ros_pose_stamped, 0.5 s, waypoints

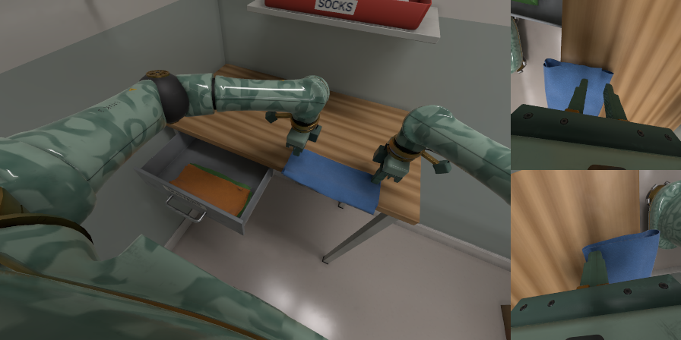R 594 -154 819, 0 -1 -100, -100 3 0, 0. L 581 87 854, 22 -2 -98, 97 -4 22, 28. Base. Head 26 54. Camera 157 32 1302, 52 25 -81, 44 -90 0
right_pose: {position: {x: 0.5937, y: -0.1543, z: 0.8192}, orientation: {x: 0.697, y: -0.717, z: 0.005, w: 0.003}}
right_gripper: {position: 0.0000}
left_pose: {position: {x: 0.5811, y: 0.0866, z: 0.8536}, orientation: {x: 0.716, y: 0.689, z: 0.074, w: 0.082}}
left_gripper: {position: 0.0279}
base: {forward: 0.0000, left: 0.0000, turn_left: 0.000}
head: {pan: 0.450, tilt: 0.949}

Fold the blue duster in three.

right_pose: {position: {x: 0.5932, y: -0.1541, z: 0.8149}, orientation: {x: 0.697, y: -0.717, z: 0.005, w: 0.003}}
left_pose: {position: {x: 0.5810, y: 0.0866, z: 0.8537}, orientation: {x: 0.716, y: 0.689, z: 0.074, w: 0.082}}
base: {forward: -0.0002, left: 0.0000, turn_left: 0.000}
